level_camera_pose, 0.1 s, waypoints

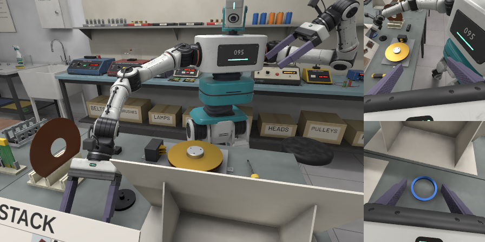R -247 443 343, -11 71 -69, -99 0 15, 100. L 359 109 811, -75 66 11, 4 -12 99, 128. Base. Camera 463, 0 41 91, 100 1 0
R438611336489571431401500515100 L590527453425566511504488599128 B500500500

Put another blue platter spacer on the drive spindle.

R438612335489571431401500515060
